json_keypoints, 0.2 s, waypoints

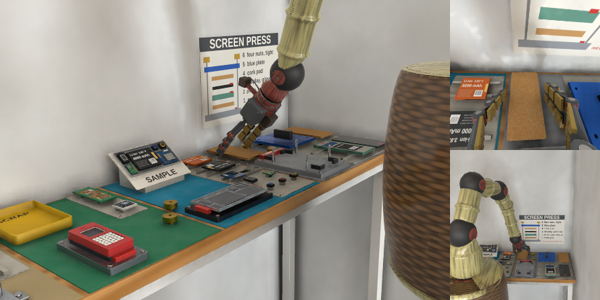R 715 -221 34, 67 -12 -73, -6 -99 10, 90. Base. Camera -94 852 366, 60 -76 -25, -79 -61 -2
{"arm": {"points": [634.2, -207.2, 121.6, 717.9, -166.4, 27.9, 711.5, -276.0, 39.5]}, "base": [0.0, 0.0, 0.000]}

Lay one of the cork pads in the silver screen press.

{"arm": {"points": [634.9, -206.8, 121.9, 717.6, -177.0, 28.8, 712.5, -265.7, 38.8]}}
